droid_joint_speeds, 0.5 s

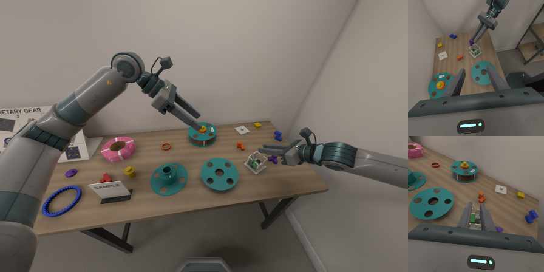R joints 71 78 -87 132 -135 32 38, 576 -279 141, 67 47 -58, 58 -81 1, 24. L joints 78 37 -54 113 -80 77 -10, 555 25 315, 5 -69 -72, -100 -8 1, 66. Torso joints 674. Base. Head 0 41. Camera 139 -1 606, 75 0 -66, 0 -100 0

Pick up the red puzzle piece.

[0.00, 0.00, 0.00, 0.00, 0.00, 0.00, 0.00, 0.81, -0.16, 0.65, 0.23, 0.26, 0.16, -0.02, 0.02, 0.49, 0.000, 0.000, 0.000, 0.000, 0.00, 0.00]
